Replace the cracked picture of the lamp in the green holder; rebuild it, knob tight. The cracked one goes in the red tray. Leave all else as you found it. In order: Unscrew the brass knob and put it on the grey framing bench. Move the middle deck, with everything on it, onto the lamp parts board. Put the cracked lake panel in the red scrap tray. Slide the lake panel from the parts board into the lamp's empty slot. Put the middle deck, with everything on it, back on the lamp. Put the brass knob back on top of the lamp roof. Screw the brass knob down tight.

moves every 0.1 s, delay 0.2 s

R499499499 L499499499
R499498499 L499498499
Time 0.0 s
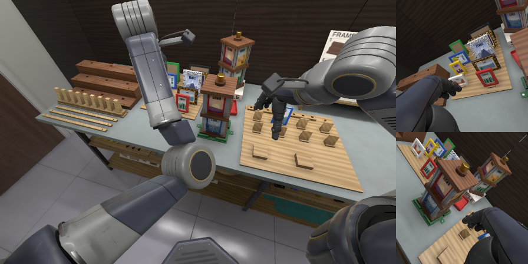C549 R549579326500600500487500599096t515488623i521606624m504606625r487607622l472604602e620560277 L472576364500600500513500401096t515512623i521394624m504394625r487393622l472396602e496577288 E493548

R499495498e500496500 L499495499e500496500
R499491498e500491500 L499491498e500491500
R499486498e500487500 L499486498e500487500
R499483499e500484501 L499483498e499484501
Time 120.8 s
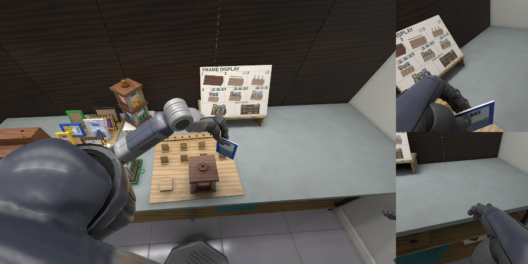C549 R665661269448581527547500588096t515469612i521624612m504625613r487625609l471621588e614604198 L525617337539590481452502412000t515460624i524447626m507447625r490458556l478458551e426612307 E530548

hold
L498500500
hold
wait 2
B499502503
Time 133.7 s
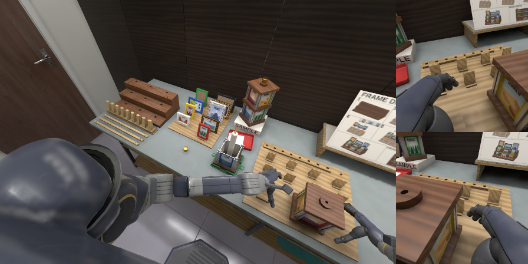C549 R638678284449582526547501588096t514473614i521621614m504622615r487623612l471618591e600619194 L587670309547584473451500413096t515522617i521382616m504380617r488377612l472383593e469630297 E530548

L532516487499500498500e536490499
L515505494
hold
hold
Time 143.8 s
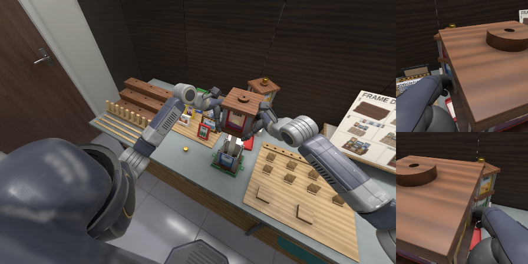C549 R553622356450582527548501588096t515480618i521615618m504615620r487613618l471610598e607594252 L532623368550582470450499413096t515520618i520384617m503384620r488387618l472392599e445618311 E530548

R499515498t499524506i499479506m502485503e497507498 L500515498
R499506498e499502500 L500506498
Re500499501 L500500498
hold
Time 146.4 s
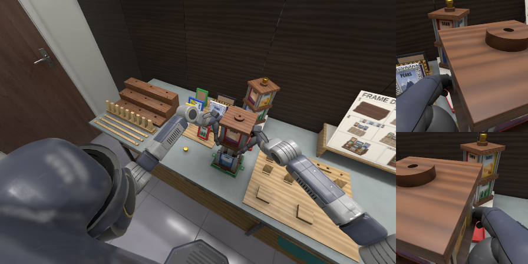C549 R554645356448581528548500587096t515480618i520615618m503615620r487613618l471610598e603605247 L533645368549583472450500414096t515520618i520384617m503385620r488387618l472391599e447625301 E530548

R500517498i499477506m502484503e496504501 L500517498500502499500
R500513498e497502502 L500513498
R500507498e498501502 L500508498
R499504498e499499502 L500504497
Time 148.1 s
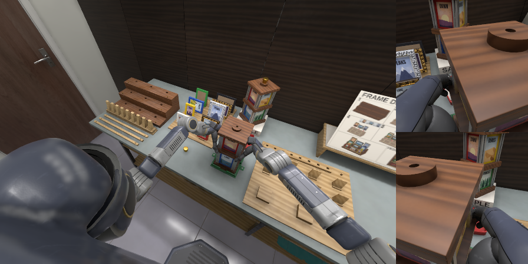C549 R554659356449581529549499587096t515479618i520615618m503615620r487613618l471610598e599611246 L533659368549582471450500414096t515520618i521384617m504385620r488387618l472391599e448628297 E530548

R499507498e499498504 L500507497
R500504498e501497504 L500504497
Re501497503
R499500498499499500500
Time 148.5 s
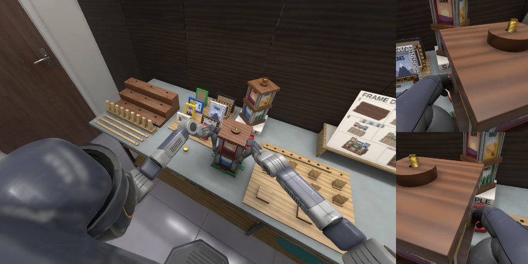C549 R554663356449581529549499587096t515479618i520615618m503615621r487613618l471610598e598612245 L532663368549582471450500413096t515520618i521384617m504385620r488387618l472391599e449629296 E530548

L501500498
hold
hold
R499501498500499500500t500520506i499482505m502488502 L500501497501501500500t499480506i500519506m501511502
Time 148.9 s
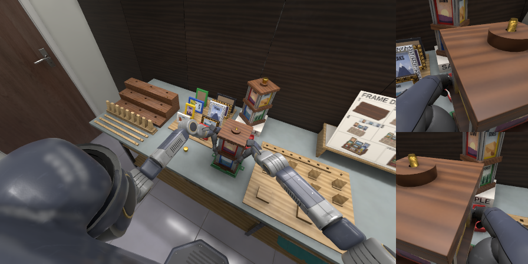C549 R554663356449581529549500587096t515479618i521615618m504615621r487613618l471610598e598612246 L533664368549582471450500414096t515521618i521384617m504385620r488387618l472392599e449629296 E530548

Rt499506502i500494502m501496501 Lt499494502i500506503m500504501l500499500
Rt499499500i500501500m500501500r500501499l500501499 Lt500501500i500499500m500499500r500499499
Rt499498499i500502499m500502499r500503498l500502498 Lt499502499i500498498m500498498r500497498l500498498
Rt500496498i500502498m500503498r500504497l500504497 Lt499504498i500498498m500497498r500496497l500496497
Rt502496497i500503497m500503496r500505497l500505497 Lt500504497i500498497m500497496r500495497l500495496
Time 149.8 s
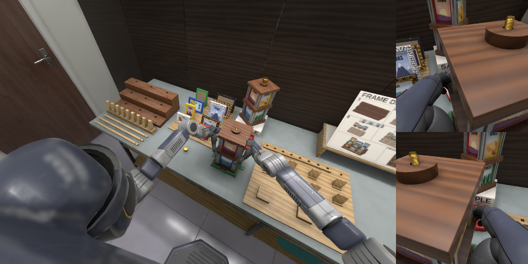C549 R553663356449581528548500588096t517472614i521621613m504620616r487619614l471616593e598612246 L533664368549582471449500414096t518528614i521378613m504379616r488381614l472385594e449629296 E530548

Rt498499498l501500500 Lt495499500i500504503
Ri500499501 Lt497498501
Lt497497502
R500500500t499501501 Lt498497502
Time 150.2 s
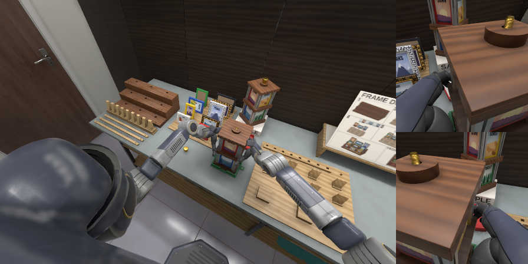C549 R554663356449581528548500588096t515466607i521625611m504625613r487625609l470621588e598612246 L533664368549582471449500414096t514535607i521374611m504375613r488374609l471379588e449629297 E530548

Lt499497503
Rt499502502 Lt500496503
Rl500501500
Rt499502502 Lt500497502
R501499499t499502502 L500498500t501497502
R504494497t499503502 L497494502
R508487495e510494496 L493487504
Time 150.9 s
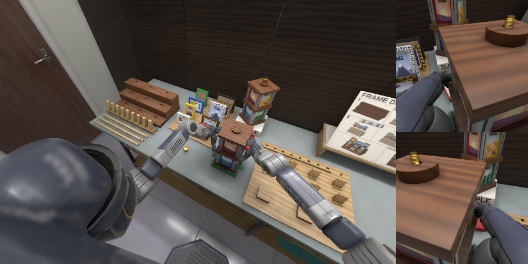C549 R554663356449581528548500588096t515467610i521624612m504625613r487625609l471621588e598612247 L533664368549582471449500414096t513533610i521376611m504375613r488374609l471379588e449629297 E530548

R514478491t500501501e516490492 L487477507t501499501
R520471486t501500500e520488487 L480470510t501501500
R529474481t501499500e522488480 L471473515
R533481479e521489477 L466481518
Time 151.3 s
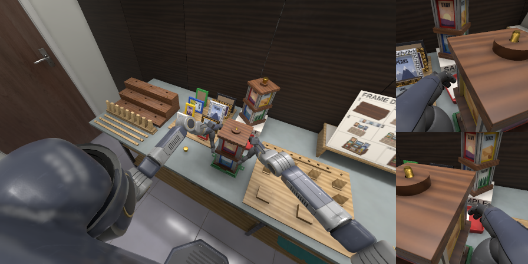C549 R557658354449581528548500587096t514470612i521624612m504625613r487625609l471620590e602610244 L529658370549582471449500414096t514530612i521376611m504375613r488374609l471379588e447628297 E530548

R522490486e513492485 L477490512
R507497495e505496497
hold
hold
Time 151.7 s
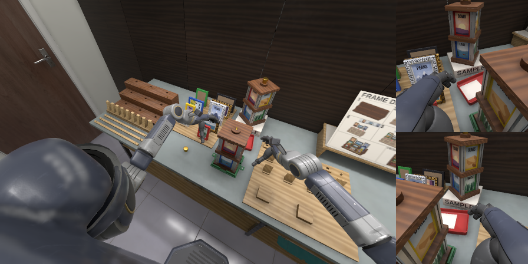C549 R569650347449581528549500587096t515469612i521624612m504625613r487625609l471620590e610606235 L517650377549582471449500414096t515531611i521376611m504375613r488374609l471379588e443625302 E530548

L500499499
hold
R501500498
L501500498
hold
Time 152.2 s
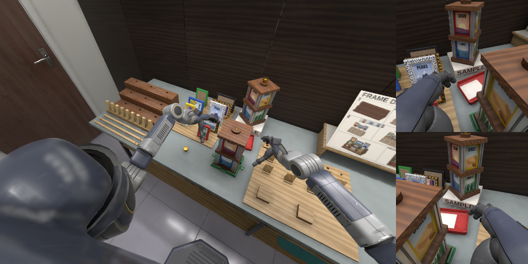C549 R569649347449581528548500588096t515469612i521624612m504625613r487625609l471620590e610606235 L517650377549582471449500414096t515531611i521376611m504375613r488374609l471379588e443624301 E530548

hold
L500499499
hold
R500497498 L500497499
R500491498e500492501 L500491499e499490502
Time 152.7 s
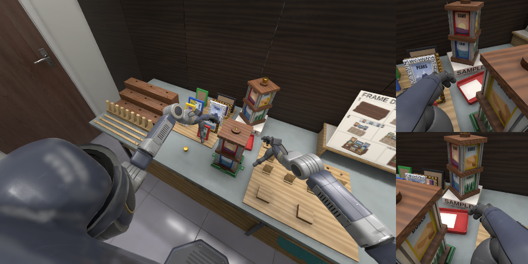C549 R570650347449581528548500588096t515469612i521624612m504625613r487625609l471620590e610606235 L518650376549582471449500414096t515531611i521376611m504375613r488374609l471379588e443625301 E530548

R500484499e499483501 L500483499e499482502
R500478499e500478502 L499477499e500478502
R499473498e501477502 L500474498e500478503
R500475499e501478501 L500476498e500478502
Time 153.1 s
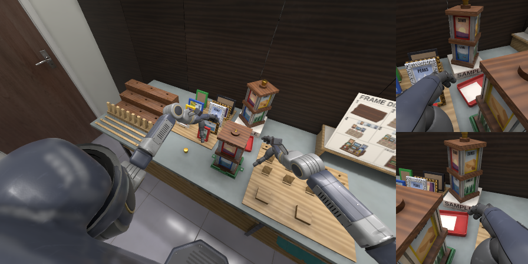C549 R570649347449581528548500588096t515469612i521624612m504625613r487625609l471620590e610607235 L518649377549582471449500414096t515531611i521376611m504375613r488374609l471379588e443625302 E530548

R500479499e500479501 L500479498e500479501
R499480499e500480501 L500480499e501479501
R499479499e500480501 L500479499e501479502
R500480499e500480501 L499480499e501479501
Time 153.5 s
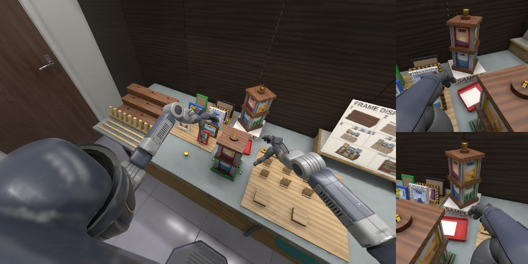C549 R570648347449581528548500588096t515469612i521624612m504625613r487625609l471620590e611606235 L518648376549582471449500414096t515531611i521376611m504375613r488374609l471379588e443625302 E530548

R500483498e499480501 L499483498e501480500
R500489498e499484501 L500489498e501483500
Re499492501
hold
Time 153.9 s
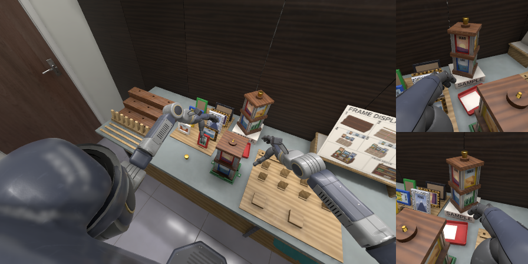C549 R570649347449581528548500588096t515469612i521624612m504625613r487625609l471620590e610606235 L518649376549582471449500414096t515531611i521376611m504375613r488374609l471379588e443625302 E530548

hold
hold
hold
Li500500501
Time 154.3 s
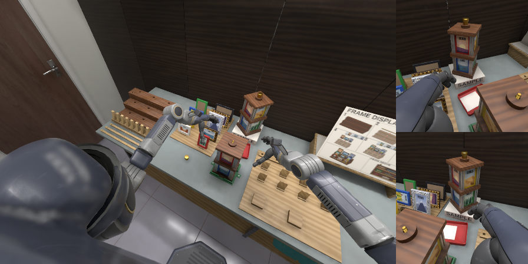C549 R570650347449581528548500588096t515469612i521624612m504625613r487625609l471620590e610606235 L518650376549582471449500414096t515531611i521376611m504375613r488374609l471379588e443624301 E530548

Lt500497503i500503504m501502502r500506502l500501501
Lt501492507i501510509m501507506r499531507l501515512
Lt500486510i502513510m502514510r501573489l504552517
Lt501485509i502514509m502515510r502577461l508577492
Lt502489505i501511505m501512507r502551452l507565463
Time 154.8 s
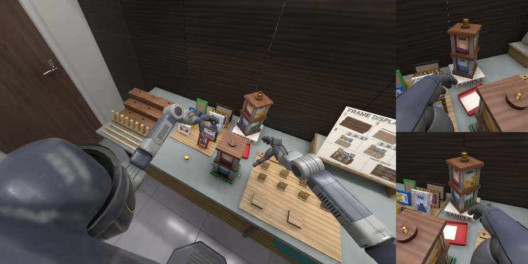C549 R570650347449581528548500588096t515469612i521624612m504625613r487625609l471620590e610606235 L518650376549582471449500414096t515526616i522381617m505379616r487393615l471387595e443624301 E530548

Lt500494502r502516466l505532459
Lm500503501r501502488l501505476
Lr501500496l501500493
Lr500500498
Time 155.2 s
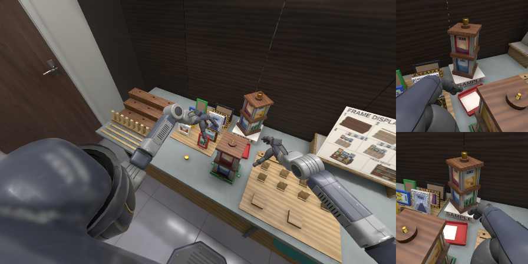C549 R570650347449581528548500588096t515469612i521624612m504625613r487625609l471620590e610606235 L518650376549582471449500414096t516513623i523397625m506393625r490460569l479461566e443624301 E530548

Li501496499l500500498
Ll500500498
hold
Ll500500498
hold
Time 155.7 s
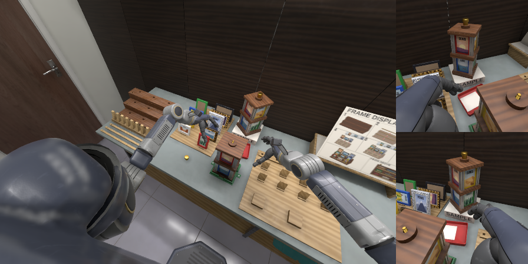C549 R570650347449581528548500588096t515469612i521624612m504625613r487625609l471620590e610606235 L518650376549582471449500414096t515512623i524395625m506394625r490460566l479461561e443624301 E530548

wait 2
R502499497 L498502499500499501500t500498501i500503501m500501500
R516499489 L489516500501496505500t500485502i500512501m500510500
R531499480 L479531500503492510500t500483501i500514501m500512500
R538499476e515490473 L474538500504491512500i500512500m500512500
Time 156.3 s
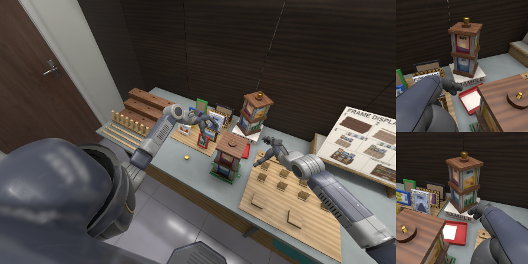C549 R571650346449581528548500588096t515469612i521624612m504625613r487625609l471620590e610606234 L517652377548583472450500413096t515512623i524396625m506394625r490460566l478461560e443624301 E530548

R539499475e515487474 L474539500505491513500t500491499i500510499m500512500
R540499476e512488475 L474539501505490513500t500493500i500512500m500512500
R536499478e509490478 L474539502504490513500t500492500i500505500m500512500
R521500487 L474540502504490513500i500505500m500505500
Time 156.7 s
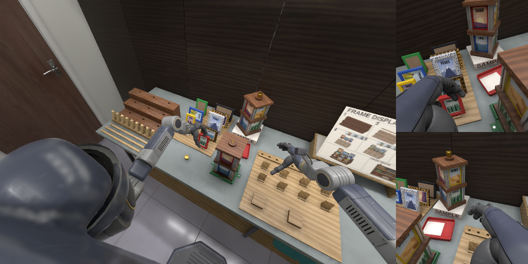C549 R588650337449581528548500588096t515469612i521624612m504625613r487625609l471620590e616602223 L505669378535592483463497407067t515494624i524413625m506410625r490460566l478461560e443629294 E530548

R506500495 L474540502504491513500t500499500i500501500m501500500
L474540502504491512500t500491500i500507500m500503500r500500499l501500499
L474540502505490512500t500499500i500501500m500502500r500500499l501500500
L474540502505490513500t500492500i500504500m500505500l500500499
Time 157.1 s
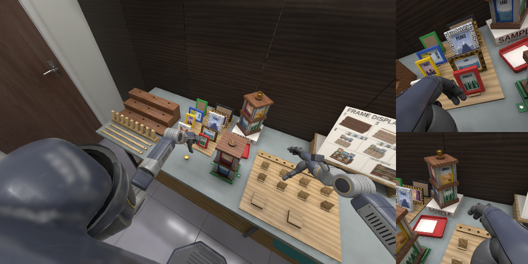C549 R596650332449581528548500588096t515469612i521624612m504625613r487625609l471620590e618600217 L493687380518598492478496403055t515488624i524419625m506417625r490460566l478461560e445632287 E530548

L476537501504491512500t500503500i500498500m500501500r500500501l500500501
L486522500503495508500m500499500
hold
Lm500499500
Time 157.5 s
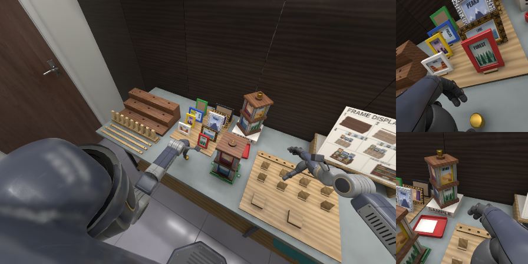C549 R596650332449581528548500588096t515469612i521624612m504625613r487625609l471620590e618600217 L482704381501600499491499400047t515483624i524421625m506421625r490460566l479461559e448633285 E530548

hold
L499501499t500498500i500503500m500503500
L500509500t500492500i500504500r500500499l500500499
L501517501t500498500i500503500
L501518500t500490499i500504499m500505499e500496512
